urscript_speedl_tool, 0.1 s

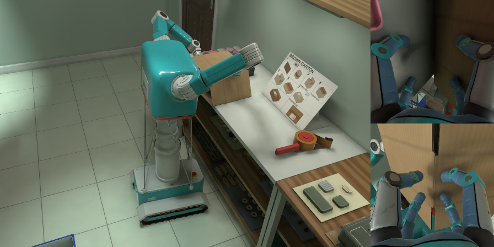R 284 937 1715, -33 64 70, -44 55 -71, 40, tips 0 -27 123, 26 0 123, 0 27 123, -25 0 123. L 162 1073 1944, 38 51 -77, 79 -61 -1, 85, tips 0 50 123, 49 0 123, 0 -49 123, -53 0 123. Base. Camera 1112, 1 61 79, 100 -2 0

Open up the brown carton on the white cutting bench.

speedl(in_tool([0.009, 0.031, -0.151, 0.49, -0.50, 0.05]), a=5) # right
rq_move(80) # right
set_thumb([0.000, -0.046, -0.004]) # right
set_index([0.004, 0.000, 0.009]) # right
set_middle([0.000, 0.024, 0.008]) # right
set_ring([-0.048, 0.000, -0.002]) # right
speedl(in_tool([-0.003, 0.002, -0.009, -0.08, -0.09, 0.01]), a=5) # left
rq_move(75) # left
set_thumb([0.000, 0.000, 0.000]) # left
set_index([0.000, 0.000, 0.000]) # left
set_middle([0.000, 0.000, 0.000]) # left
set_ring([0.027, 0.000, 0.002]) # left
set_base([0.000, 0.000, 0.00])
